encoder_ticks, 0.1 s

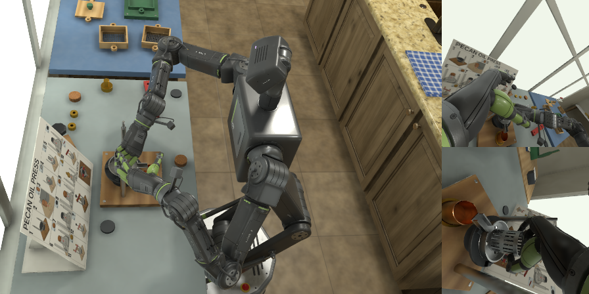R joints 79 37 -87 117 50 -48 -11, 482 -3 133, 61 0 -79, 0 100 0, 36, tips 15 12 112, 15 80 111, 6 45 63, -10 43 56, -22 42 51. L joints 29 41 11 127 87 -72 75, 421 171 370, 3 -98 -21, -100 -3 2, 96, tips 15 12 123, 21 -106 124, 4 -106 125, -13 -107 122, -28 -104 102. Torso joints 449. Base. Camera 441 1003 1447, -18 -62 -77, -98 11 15
2950,2466,1053,3379,2612,1503,1926,36,15,12,112,15,80,111,6,45,63,-10,43,56,-22,42,51,2378,2513,2175,3495,3039,1234,2897,96,15,12,123,21,-106,124,4,-106,125,-13,-107,122,-28,-104,102,449,0,0,2048

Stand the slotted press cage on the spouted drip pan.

2949,2466,1053,3379,2611,1504,1926,40,15,8,119,15,83,119,6,45,63,-10,43,56,-21,41,51,2378,2513,2174,3495,3039,1234,2897,96,15,12,123,21,-106,124,4,-106,125,-13,-107,122,-28,-104,102,449,0,0,2048
